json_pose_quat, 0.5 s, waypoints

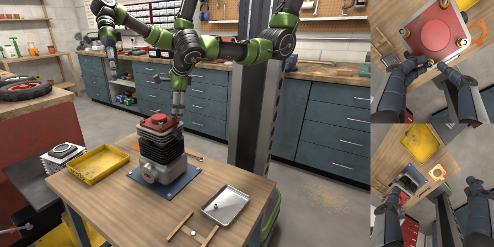R 535 -335 385, 0 0 -100, -59 -81 0, 126, tips 0 -75 146, 12 74 147, -12 74 147. L 506 -63 257, 15 -11 -98, -63 -78 -1, 19, tips 0 18 146, 12 -18 147, -12 -17 147. Base. Camera 1027 395 549, -70 -56 -44, -61 79 -4
{"right": {"position": [0.535, -0.335, 0.385], "rotation": [0.000, 0.951, -0.310, 0.001], "gripper": 0.126, "thumb": [0.000, -0.075, 0.146], "index": [0.012, 0.074, 0.147], "middle": [-0.012, 0.074, 0.147]}, "left": {"position": [0.506, -0.063, 0.257], "rotation": [0.027, 0.939, -0.332, 0.088], "gripper": 0.019, "thumb": [0.000, 0.018, 0.146], "index": [0.012, -0.018, 0.147], "middle": [-0.012, -0.017, 0.147]}, "base": [0.000, 0.000, 0.000]}

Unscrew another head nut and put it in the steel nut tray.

{"left": {"position": [0.505, -0.063, 0.257], "rotation": [0.037, 0.916, -0.388, 0.090], "thumb": [0.000, 0.019, 0.145], "middle": [-0.012, -0.018, 0.147]}, "base": [0.001, 0.001, 0.000]}
